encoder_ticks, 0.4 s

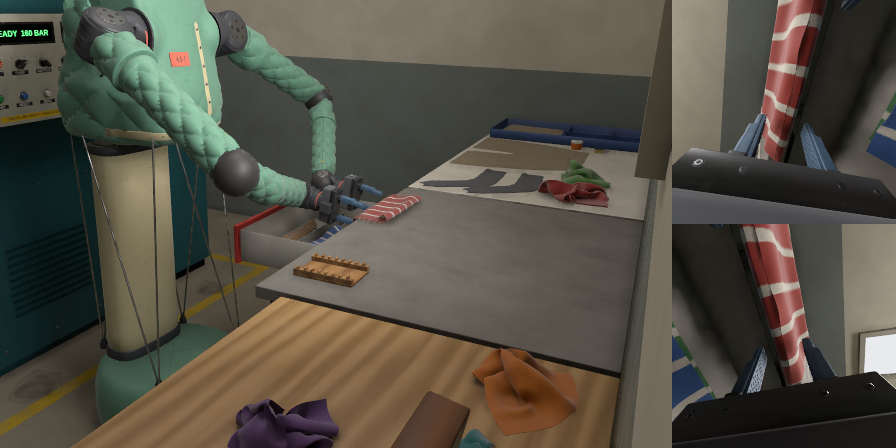R joints 59 6 -115 100 -25 -100 21, 623 205 792, 99 7 -16, 16 1 99, 50. L joints 14 65 -65 120 -55 -58 23, 613 352 793, 99 0 -15, -15 -1 -99, 49. Torso joints 755. Base. Camera 1506 -1450 1393, -48 82 -32, 86 51 2
2714,2116,738,3183,1761,911,2286,50,2204,2785,1313,3408,1425,1394,2305,49,755,0,0,2048

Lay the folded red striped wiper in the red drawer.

2722,2115,740,3166,1765,928,2292,50,2215,2774,1319,3391,1430,1406,2302,49,756,0,0,2048
